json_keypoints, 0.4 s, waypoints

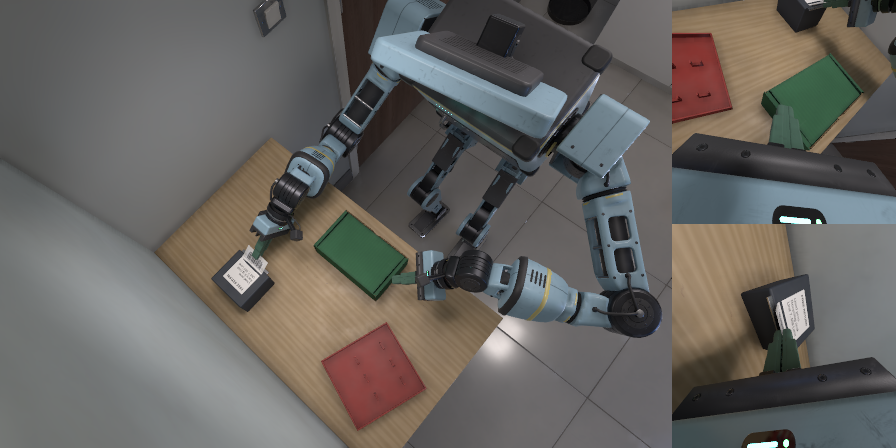R 692 -230 898, 79 1 -61, 61 0 79, 0. L 506 97 925, 45 -61 -65, -73 -67 11, 0. Base. Camera 728 247 2040, -19 -31 -93, -68 73 -10
{"right": {"points": [597.1, -230.7, 971.6, 685.8, -229.8, 890.2, 698.1, -229.8, 906.1]}, "left": {"points": [451.1, 169.7, 1002.9, 498.2, 90.0, 925.9, 512.9, 103.4, 923.6]}, "base": [0.0, 0.0, 0.000]}

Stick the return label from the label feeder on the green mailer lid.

{"right": {"points": [603.1, -230.9, 992.6, 691.2, -230.0, 910.5, 703.5, -230.1, 926.2]}, "left": {"points": [451.6, 169.5, 1002.9, 498.8, 89.9, 925.9, 513.4, 103.3, 923.6]}, "base": [-0.1, -0.1, 0.000]}
